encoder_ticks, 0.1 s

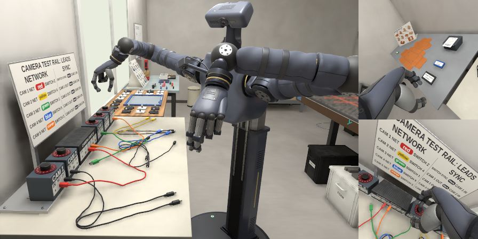R joints 131 72 -115 120 -108 87 -98, 493 -357 299, 4 6 -100, 82 -58 0, 34, tips 15 22 124, 23 71 125, 6 71 125, -10 40 66, -21 39 59. L joints 133 71 -118 119 -108 85 -98, 500 362 296, 4 -6 -100, -82 -57 0, 33, tips 15 -23 125, 23 -71 126, 6 -71 125, -10 -40 66, -22 -39 59. Torso joints 675. Base. Camera 867 822 544, -53 -79 -31, -83 56 1
3543,2863,742,3415,817,3041,934,34,15,22,124,23,71,125,6,71,125,-10,40,66,-21,39,59,3567,2852,703,3398,822,3017,929,33,15,-23,125,23,-71,126,6,-71,125,-10,-40,66,-22,-39,59,675,0,0,2048

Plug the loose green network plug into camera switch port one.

3543,2865,741,3415,817,3040,933,34,15,22,124,24,71,125,6,71,125,-10,40,66,-22,39,59,3565,2848,703,3397,822,3017,932,33,15,-23,125,23,-71,126,6,-71,126,-10,-40,66,-21,-40,59,675,0,0,2010
